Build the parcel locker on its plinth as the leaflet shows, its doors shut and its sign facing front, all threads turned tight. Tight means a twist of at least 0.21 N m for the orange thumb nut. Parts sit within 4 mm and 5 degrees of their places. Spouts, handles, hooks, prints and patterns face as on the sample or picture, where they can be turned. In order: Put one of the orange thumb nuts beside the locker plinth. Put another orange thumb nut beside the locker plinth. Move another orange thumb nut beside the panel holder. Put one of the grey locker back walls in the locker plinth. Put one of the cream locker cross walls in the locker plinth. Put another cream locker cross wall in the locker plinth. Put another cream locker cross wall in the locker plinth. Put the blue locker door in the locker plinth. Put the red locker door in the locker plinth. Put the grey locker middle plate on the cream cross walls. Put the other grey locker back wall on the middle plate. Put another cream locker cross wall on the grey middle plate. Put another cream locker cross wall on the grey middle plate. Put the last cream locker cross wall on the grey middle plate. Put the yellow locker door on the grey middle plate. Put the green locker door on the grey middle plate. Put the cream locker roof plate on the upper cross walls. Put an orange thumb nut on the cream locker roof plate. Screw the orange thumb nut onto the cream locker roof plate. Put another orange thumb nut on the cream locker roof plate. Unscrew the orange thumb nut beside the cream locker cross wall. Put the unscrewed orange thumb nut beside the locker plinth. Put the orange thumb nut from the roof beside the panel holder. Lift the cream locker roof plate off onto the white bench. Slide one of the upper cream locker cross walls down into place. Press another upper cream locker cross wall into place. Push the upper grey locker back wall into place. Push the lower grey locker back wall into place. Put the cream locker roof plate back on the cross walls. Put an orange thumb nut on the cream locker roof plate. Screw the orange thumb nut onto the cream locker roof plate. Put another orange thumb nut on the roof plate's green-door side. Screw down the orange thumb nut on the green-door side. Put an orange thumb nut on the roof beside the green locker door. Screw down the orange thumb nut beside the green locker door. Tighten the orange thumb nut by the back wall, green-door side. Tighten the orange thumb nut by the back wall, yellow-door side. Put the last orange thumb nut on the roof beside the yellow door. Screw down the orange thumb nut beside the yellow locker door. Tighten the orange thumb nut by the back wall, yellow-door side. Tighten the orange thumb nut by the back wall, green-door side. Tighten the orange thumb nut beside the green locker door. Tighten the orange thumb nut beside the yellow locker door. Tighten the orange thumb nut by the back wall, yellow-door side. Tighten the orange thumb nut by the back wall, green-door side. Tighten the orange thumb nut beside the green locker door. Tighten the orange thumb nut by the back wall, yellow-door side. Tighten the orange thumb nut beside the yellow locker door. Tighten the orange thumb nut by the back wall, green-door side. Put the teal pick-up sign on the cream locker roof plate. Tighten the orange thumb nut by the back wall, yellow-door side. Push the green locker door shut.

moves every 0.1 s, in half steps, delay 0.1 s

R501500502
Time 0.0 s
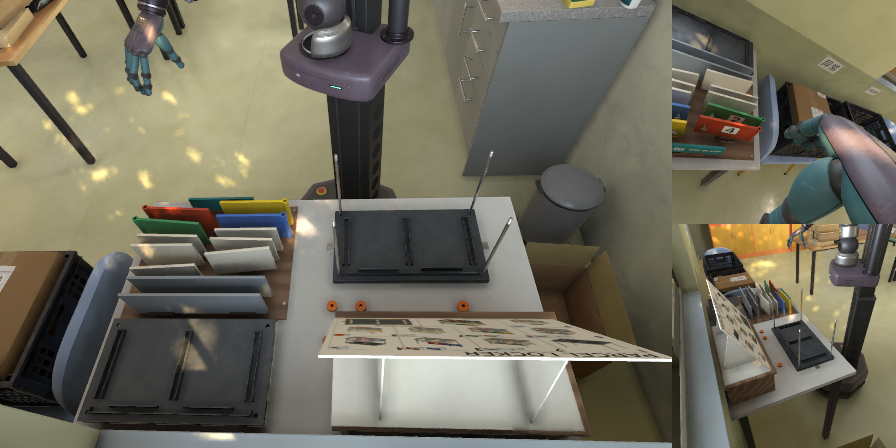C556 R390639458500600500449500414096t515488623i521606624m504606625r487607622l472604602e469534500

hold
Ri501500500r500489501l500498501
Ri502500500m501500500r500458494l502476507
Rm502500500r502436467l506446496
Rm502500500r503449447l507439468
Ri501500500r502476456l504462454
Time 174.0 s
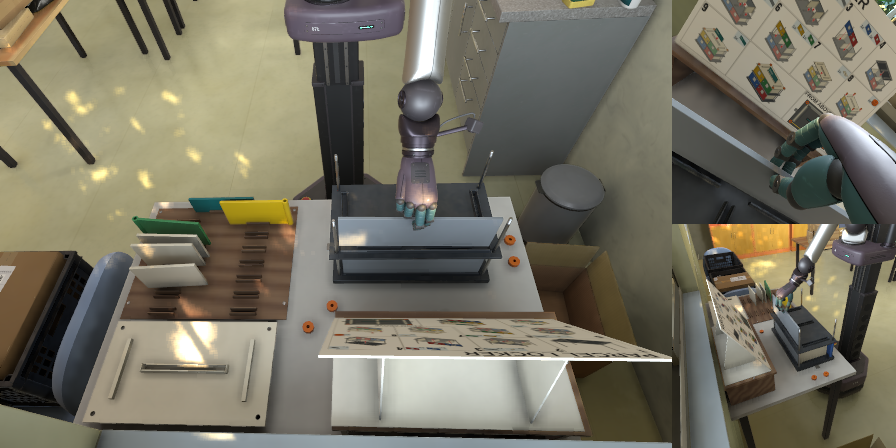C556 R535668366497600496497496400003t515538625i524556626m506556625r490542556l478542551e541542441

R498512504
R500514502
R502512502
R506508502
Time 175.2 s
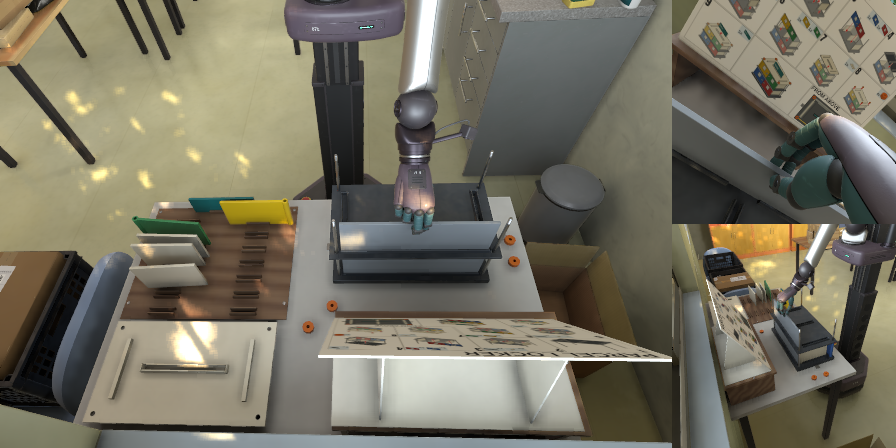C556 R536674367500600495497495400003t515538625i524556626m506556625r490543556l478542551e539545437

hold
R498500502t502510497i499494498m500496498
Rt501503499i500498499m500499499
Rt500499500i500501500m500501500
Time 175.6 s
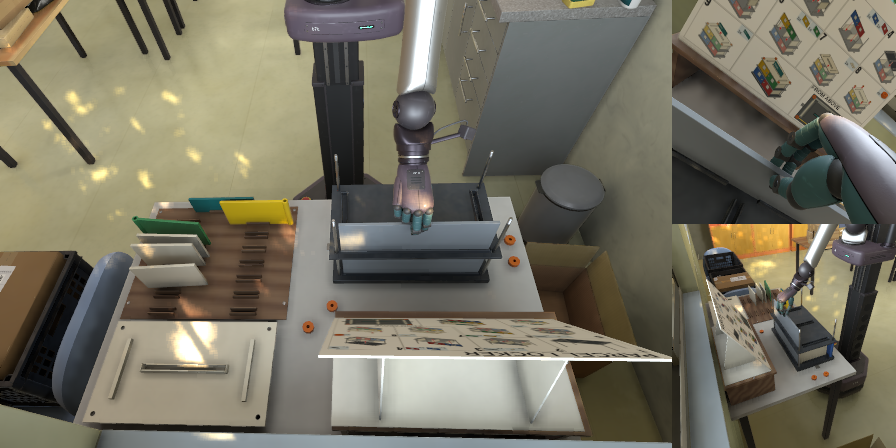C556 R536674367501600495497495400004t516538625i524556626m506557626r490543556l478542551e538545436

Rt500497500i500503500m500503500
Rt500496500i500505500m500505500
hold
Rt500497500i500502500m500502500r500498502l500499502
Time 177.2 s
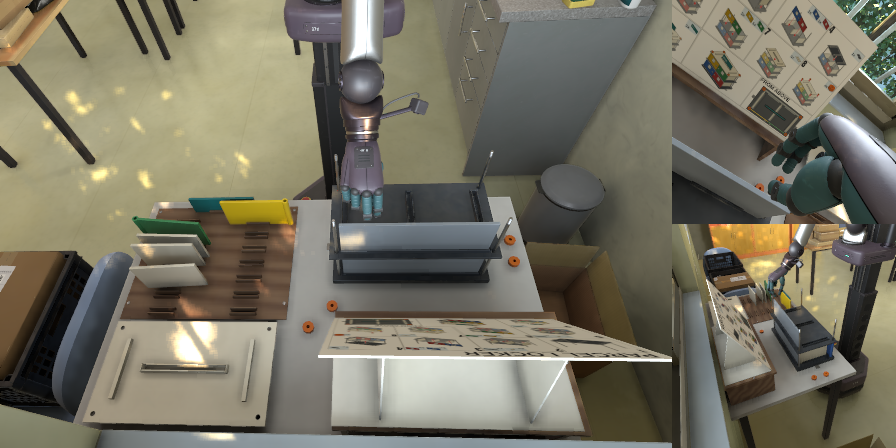C556 R505657366500600496498496400014t515532625i523561626m506561625r490540566l478539560e506528435

R360514501
R358520501
R358524499
R360526499
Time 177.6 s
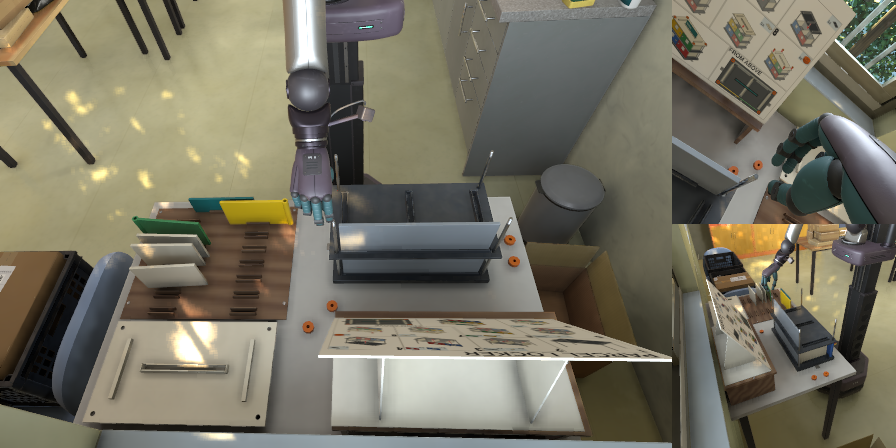C556 R482660366500600497499497400014t515532625i523561626m506561625r490541566l478539560e482530432

R360528499502498500500
R362530499
R360530499
R362532499
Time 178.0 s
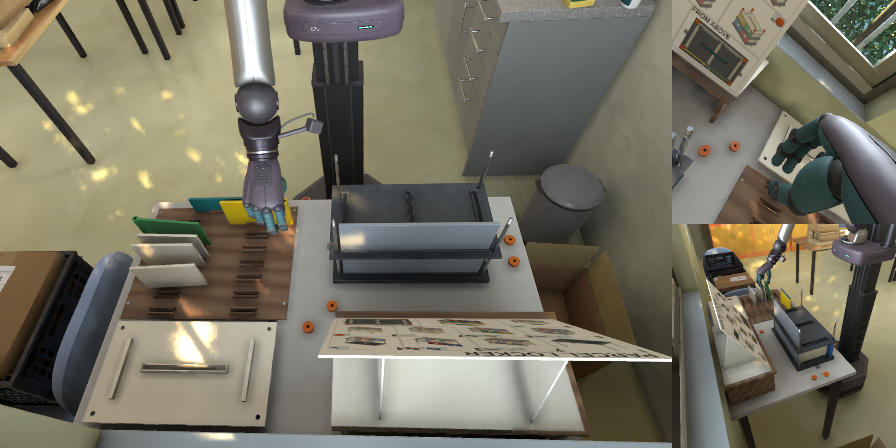C556 R458666365500600498500498400014t515532625i523561626m506561625r490541566l478539560e457537435

R364534501500500500500
R366536501
R368536501500498500500
R368536499
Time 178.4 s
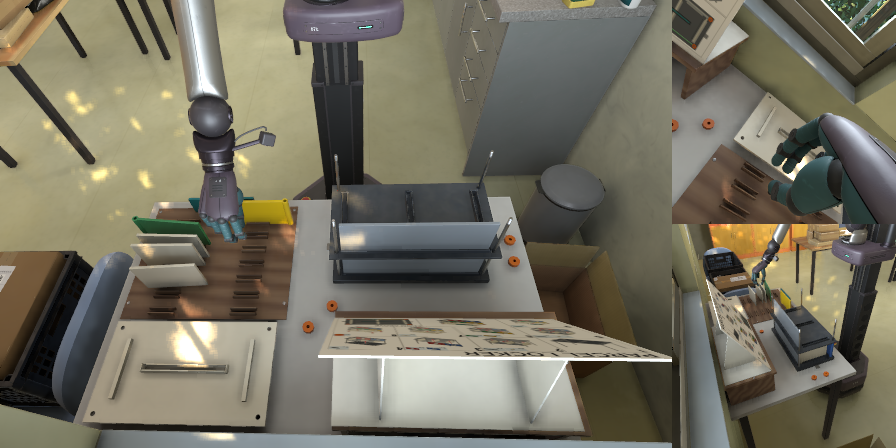C556 R436672365500600499501499400014t515532625i523561626m506561625r490541566l478539560e432550446

R370536499
R370538499500500500500
R374540500
R378544500
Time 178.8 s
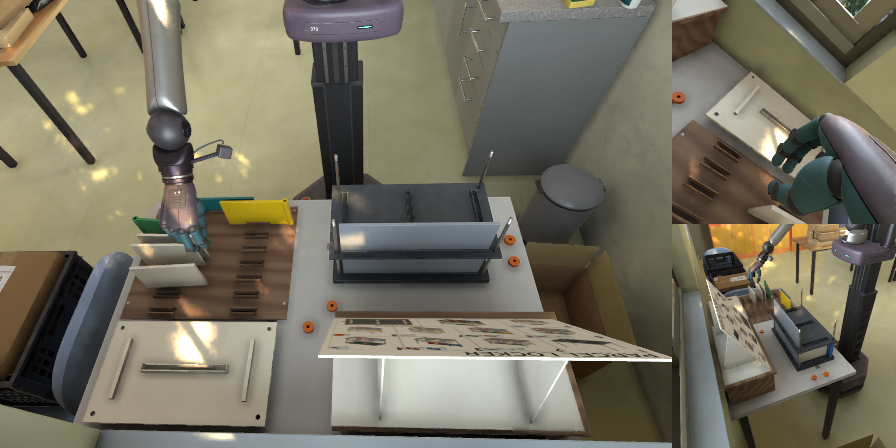C556 R414678364500600499501499400014t515532625i523561626m506561625r490541566l478539560e414573462

R384548502
R388552502500498502500
R394560502
R404566500
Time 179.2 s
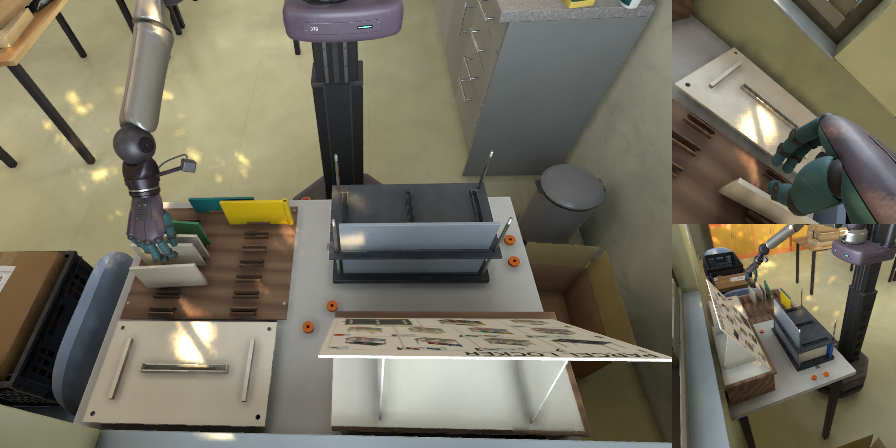C556 R394687364500600500502500400014t515532625i523561626m506561625r490541566l478539560e410593467

R426568503500500500500
R450564501
R476544502
R490522502
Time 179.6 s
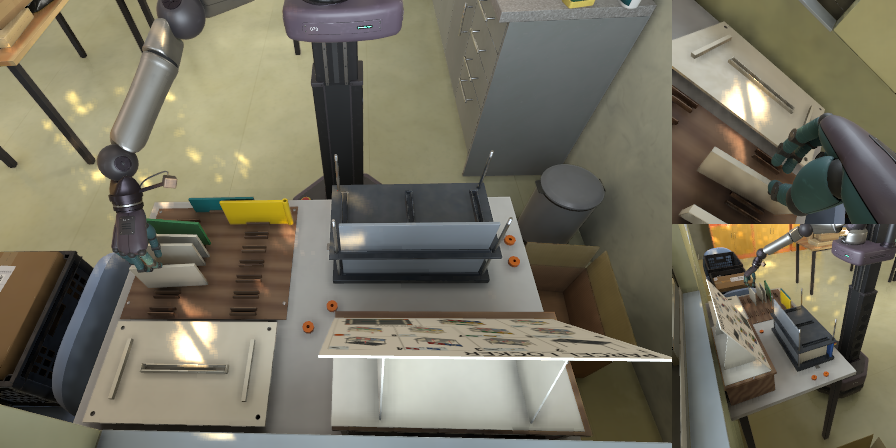C556 R384698364501600500502500400014t515532625i523561626m506561625r490541566l478539560e414608463

hold
hold
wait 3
R506496502
hold
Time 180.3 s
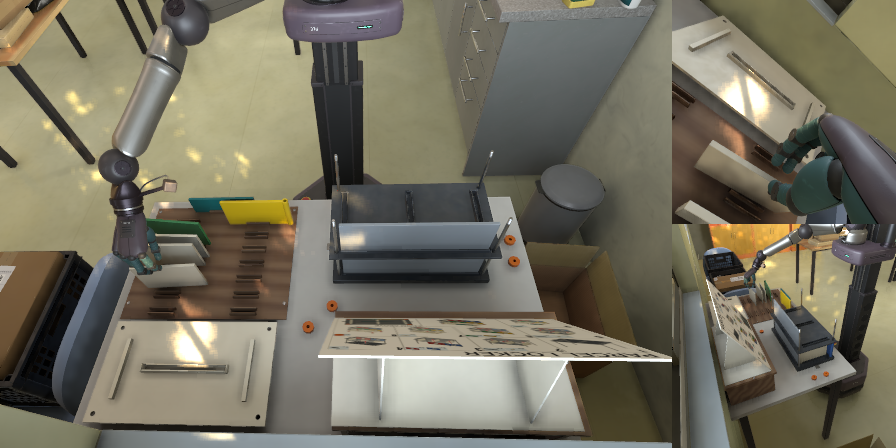C556 R383699364500600500502500400014t515532625i523561626m506561625r490541566l478539560e415608463

R506496502
hold
hold
hold
R504508502
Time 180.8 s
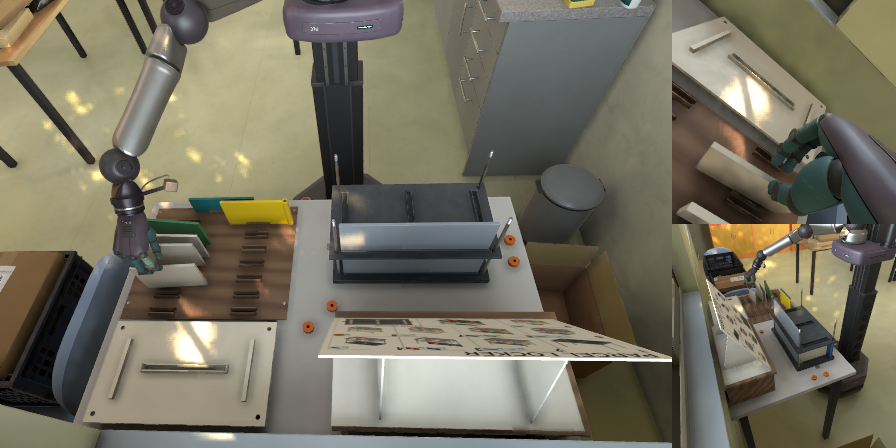C556 R384699364500600500502500400014t515532625i523561626m506561625r490541566l478539560e414608463

R504520500502500500500
R504528500
R502526500
R502524502
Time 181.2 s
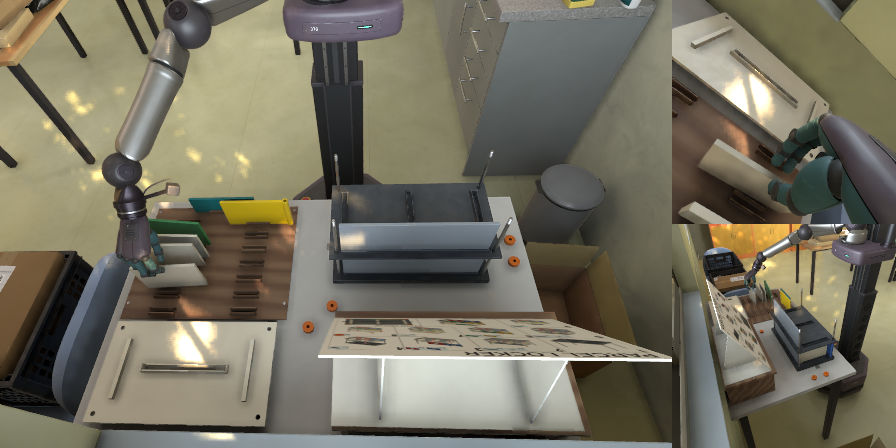C556 R384703364500600501502501400014t515532625i523561626m506561625r490541566l478539560e416611461

R502522504
R502514502
hold
hold
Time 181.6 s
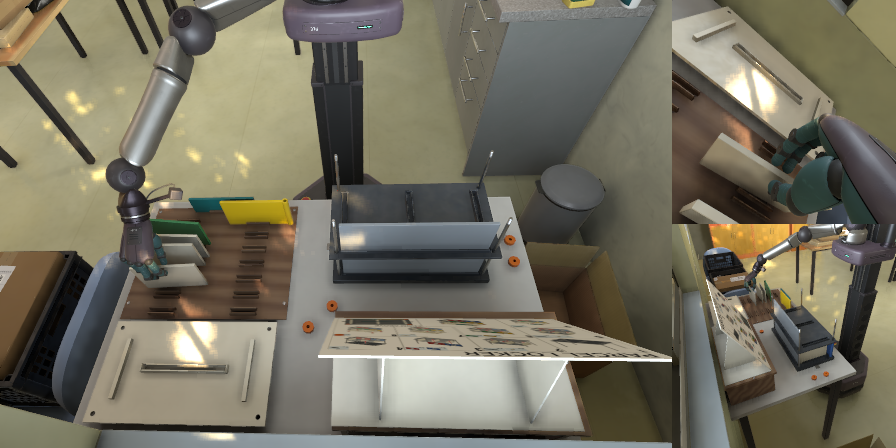C556 R384706364500600501502501400014t515532625i523561626m506561625r490541566l478539560e417613460

R502498502
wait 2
Rt500506500i500495500m500495500
R502498502
Rt500506500i500494500m500495500
Rt500506500i500494500m500494500
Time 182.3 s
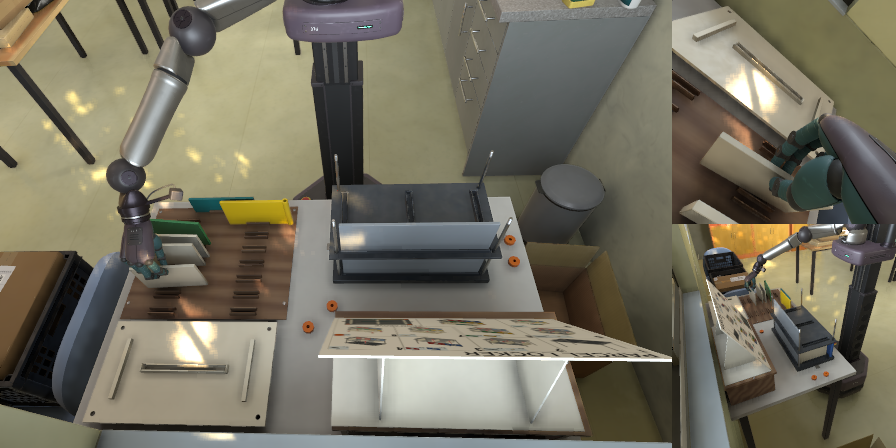C556 R384706364500600501502501400006t515537625i524557626m506557626r490541566l478539560e417613460

Rt500504499i500498499m500498499
Rt501509497i499497498m500497498r500500499l500501499
Rt502514494i499495497m500496496r500500497l501500497
Rt502515494i499494497m500494496l501501497
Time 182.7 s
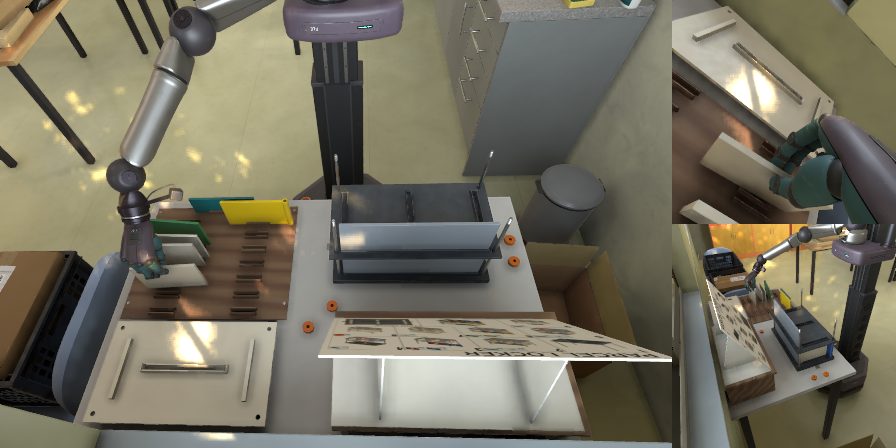C556 R384706364500600501502501400004t515538625i524557625m506557625r490541565l478539558e417614460

R502482502i499492498m500493497r500500497
R502456502r500500497l501501497
R504420502e472442525
R510388502i498493497r500500497e465416533
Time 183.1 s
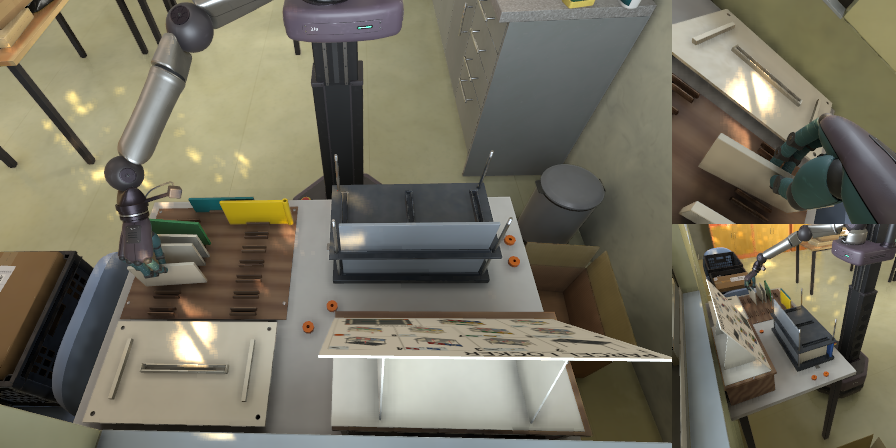C556 R384703364500600501502501400003t515538624i524556626m507557625r490541562l479540555e416612461

R524372504r500500497l500500498
R542368507
R566376509500498500500r500501497l500500498
R586386514500496500500
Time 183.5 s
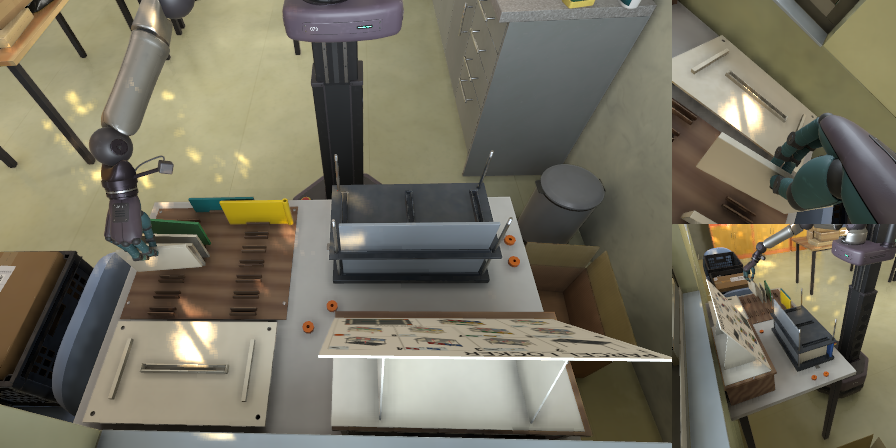C556 R390680364500600500502500400003t515538624i524556625m507557625r490541558l479540553e410590468

R600398516500490500500
R610408518500478500500r500501499l500501499e501410526
R618418518500468500500e501436526
R624424518500464498500e504448522
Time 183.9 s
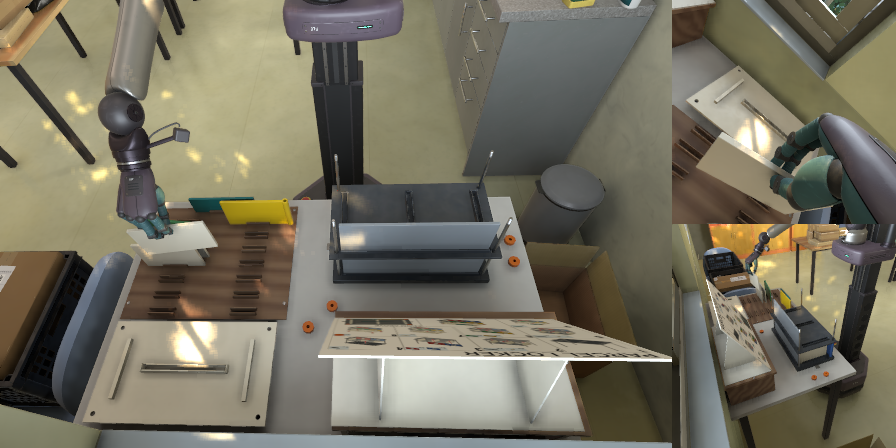C556 R407664367499600500512500401003t515538624i524556625m507557625r490542557l479541551e410572472

R628430518500464498500r499501499l500501499e506454516
R630436519500464498500e508458510
R634442517500464500500e510462502
R634446519500464500500
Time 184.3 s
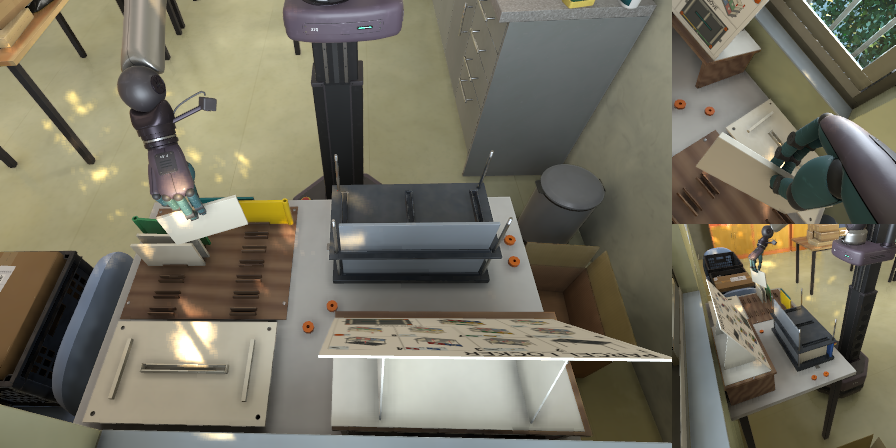C556 R428653369500600500533500405003t515538624i524556625m507557625r490543556l478542550e411564475

R636452519500464500500
R636454519500466498500
R638458519500466498500
R638458519500468498500e518472474
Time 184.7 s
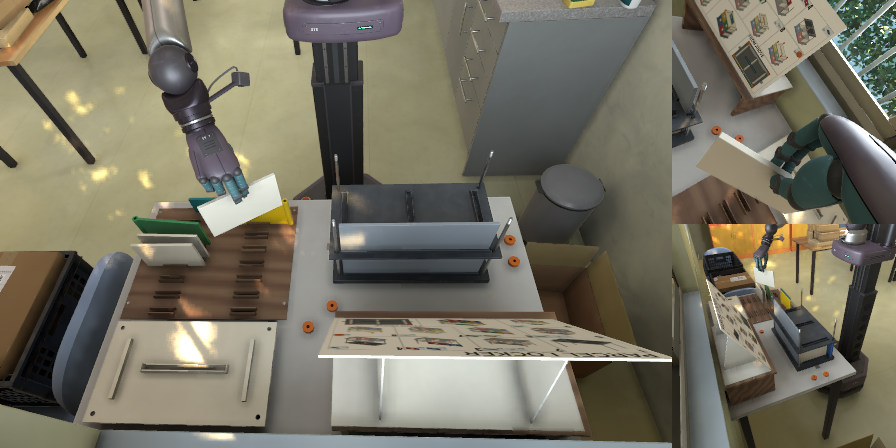C556 R451645372500600500551500414003t515538624i524556625m507557625r490543556l478542550e414558473

R640460521500468500500e521474468
R640462521500468500500e523476464
R640466521500468500500e527478457
R640468521500468500500e531480451
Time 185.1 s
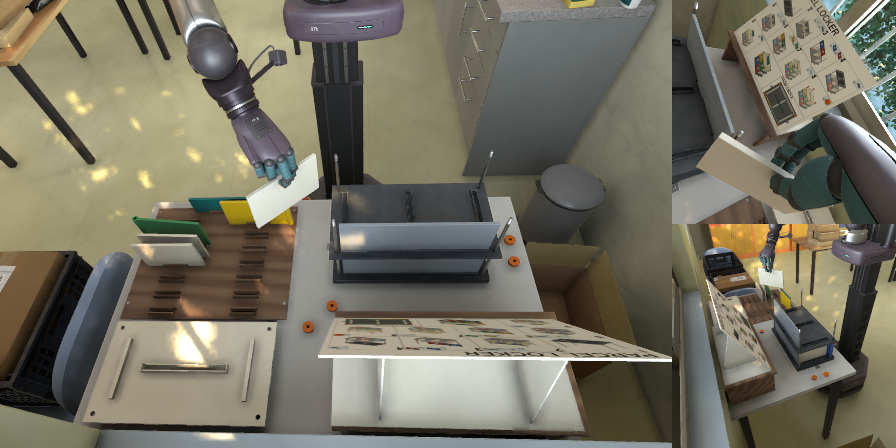C556 R474639375500600500566500425003t515538624i524556625m507557625r490543556l478542550e418553467

R640470521502468500500e533482447
R640470521500468500500e537486443
R638474519500468498500
R638476521500468498500
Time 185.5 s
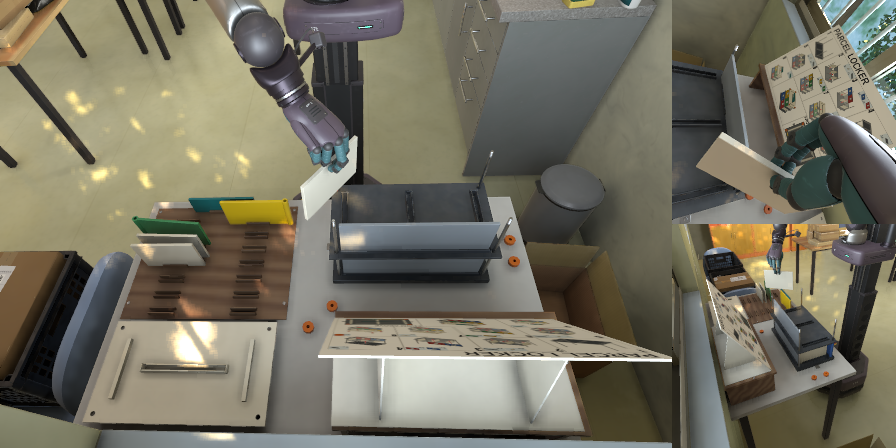C556 R498634378499600500579500439003t515538624i524556625m507557625r490543556l478542550e424550458

R636478519500468498500
R636482521500468500500
R636486519500466500500e557508425
R636488521500466500500e559518423
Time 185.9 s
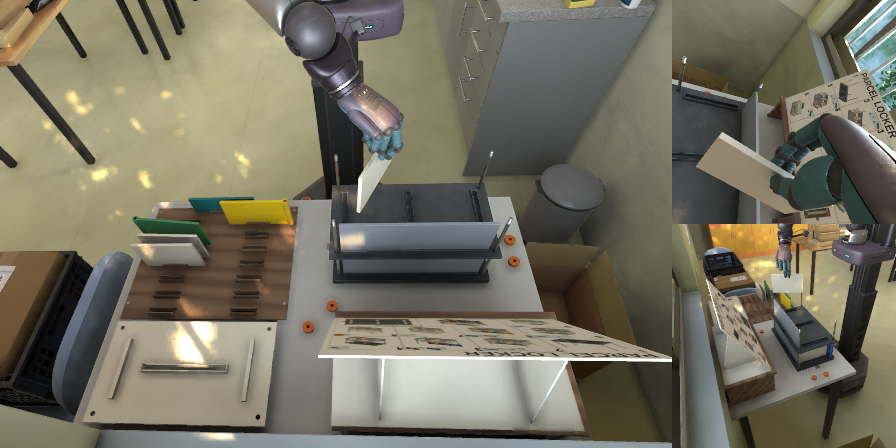C556 R521631381499600500589501455003t515538624i524556625m507557625r490543556l478542550e433549446

R636494521500464500500
R634498521500464500500
R632506519500462498500
R628512518500462498500t503513496m499492497
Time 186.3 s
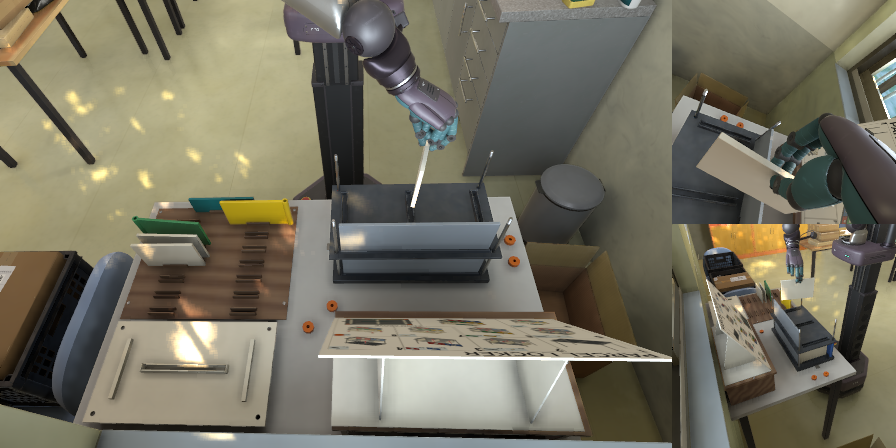C556 R543631384499600500597501475003t515538624i524556625m507557625r490543556l478542550e444554432

R624522518500464498500
R620534518498468500500e589552432
R612548518498476500500
R602564516
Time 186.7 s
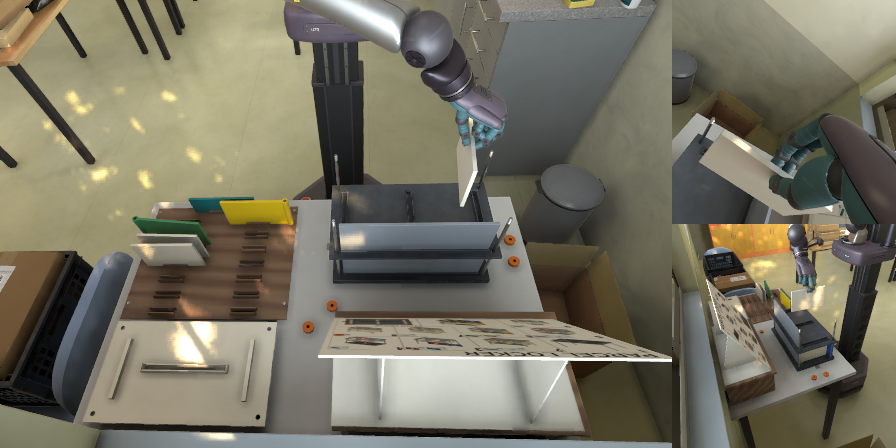C556 R564637386499600500600501494003t516538625i524556625m506555625r490543556l478542550e459561421

R584578514
R566592513
R544602509500500498500
R524610506e536566477
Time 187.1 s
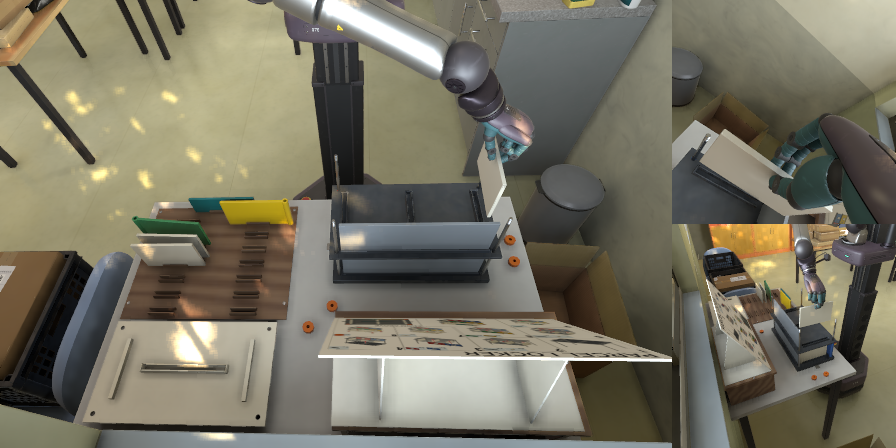C556 R577652388499600500600501496003t516538625i524556625m506555625r490543556l478542550e472568415

R508604504e522568482
R500590504e512560488
R498562504
R498532502t501514495m499494497
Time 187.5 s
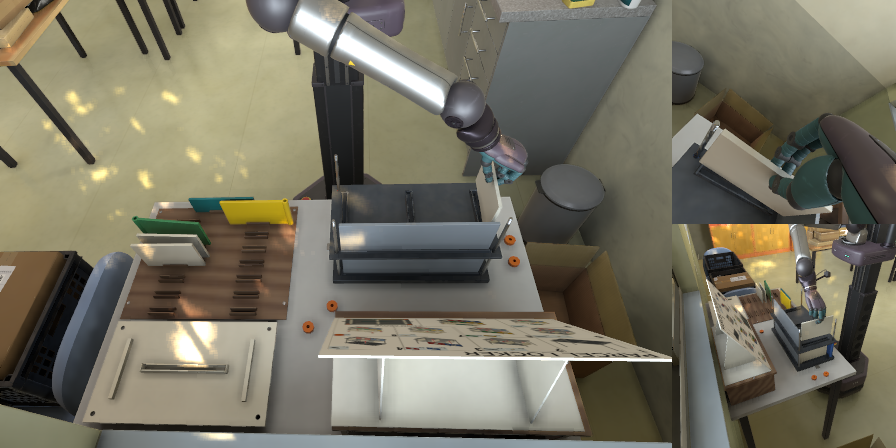C556 R578668388500600501600500496003t516538625i524556625m506555625r490543556l478542550e475579412

hold
R498500502
hold
hold
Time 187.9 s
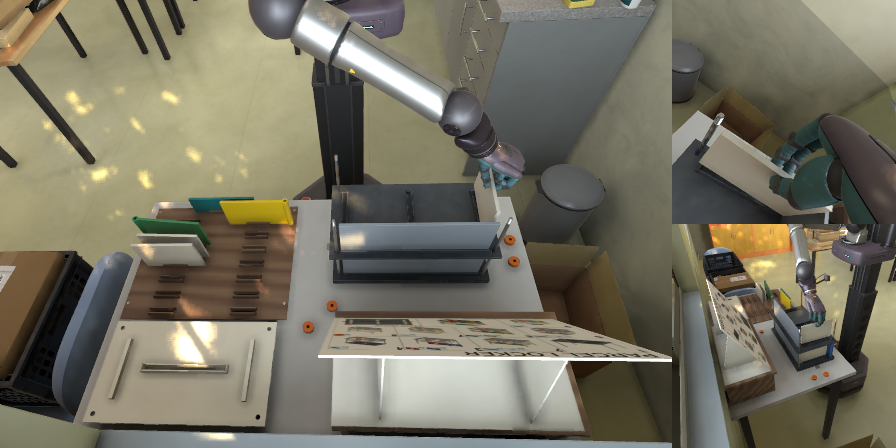C556 R578669388500600500600500496003t515538625i524556625m506555626r490543556l478542550e475580412

hold
hold
R496498502
R494498502
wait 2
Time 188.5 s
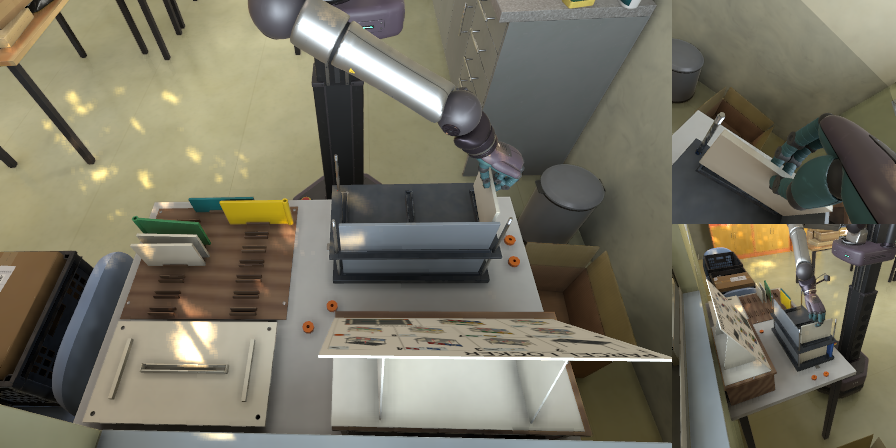C556 R578669388500600500600500496003t515538625i524556625m506555626r490543556l478542550e475580412

hold
R498500498498496498500
R496502492498494496500
R496502490498494496500
R496504492498494496500
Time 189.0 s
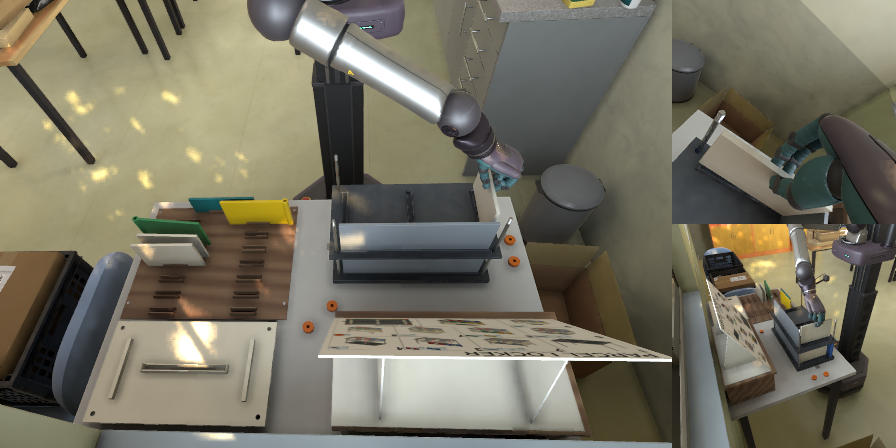C556 R578670387501600500600499499003t515538625i524556625m506555626r490543556l478542550e473582412

R498504496
R498508500
R498512502
R498514502
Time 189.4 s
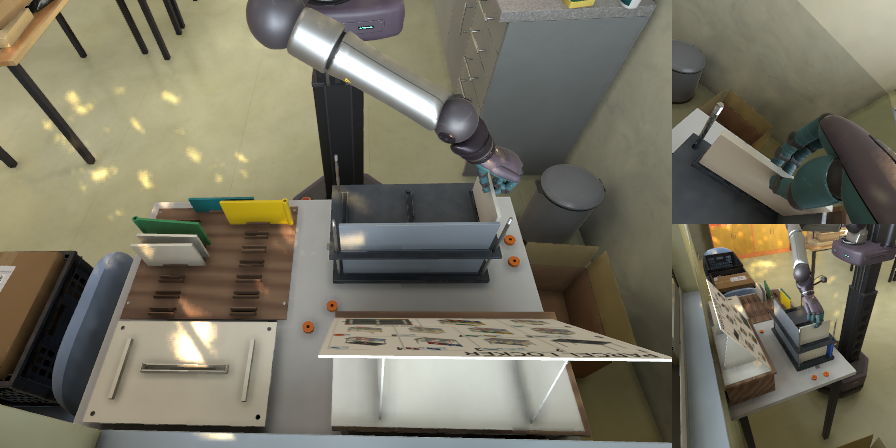C556 R578671386503600499600497501003t515538625i524556625m506555626r490543556l478542550e473585412

R498516502
R498516504
R498512504
hold
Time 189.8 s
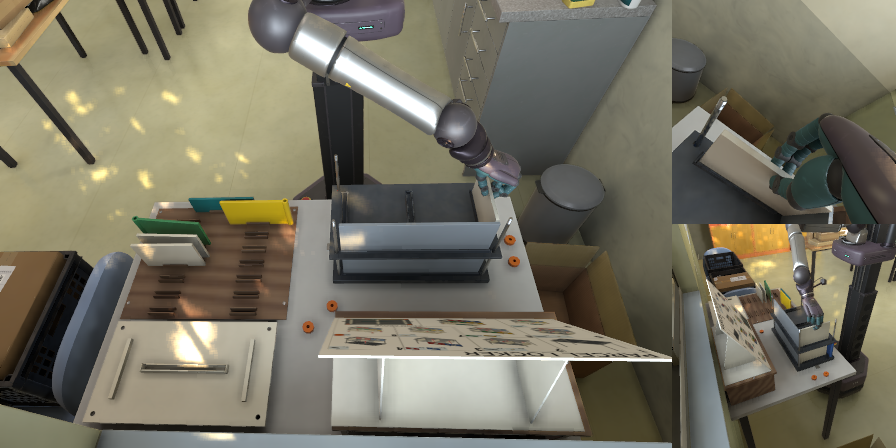C556 R578674386503600499600497501003t515538625i524556625m506555626r490543556l478542550e473586412

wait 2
Rt500510497i499495499m500495498
Rt500504499i500498499m500498499
Rt500499500i500501500m500501500
Rt500497500i500503500m500503500
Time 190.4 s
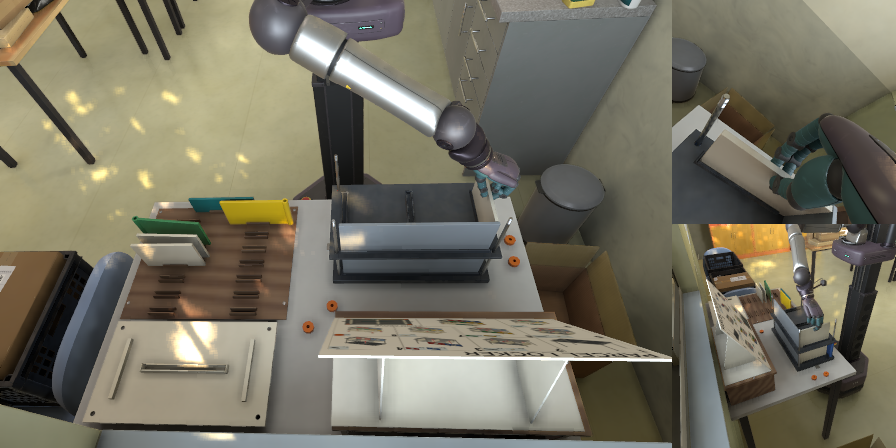C556 R578675386503600499600497501004t515537625i524556626m506556626r490543556l478542550e474586412

Rt500495500i500505500m500505500
hold
Ri500502500r500499502l500499502
Rr500499504l500499503
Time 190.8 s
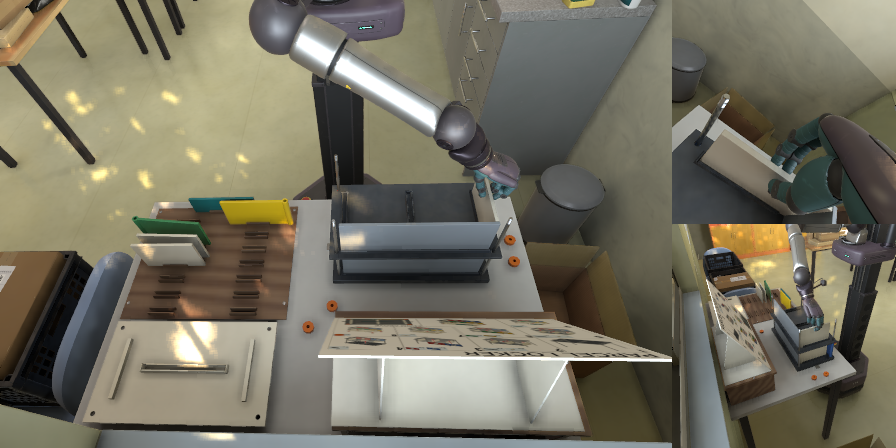C556 R578675386503600499600497501014t515532625i524561626m506561626r490543556l478542550e474586412

R498494502r501497505l501498506
R498472502r500499506l501499504
R490450502l500500502
R456440501500506500500t500501500r500501503l500500502e456460513
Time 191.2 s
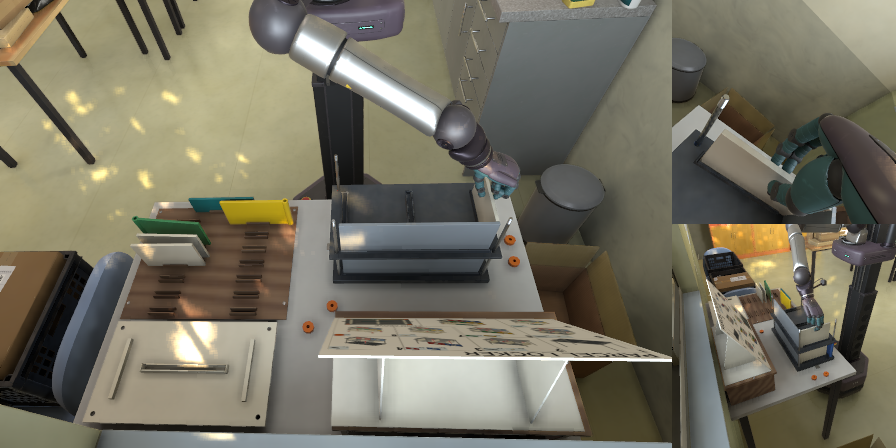C556 R578673386503600499600497501014t515532625i524561626m506561626r490540562l479540556e473584412

R416446500500512500500r500500502
R380462498500522500500r500500502
R366478497500530500500l500500502
R362490497502534500500r500500501
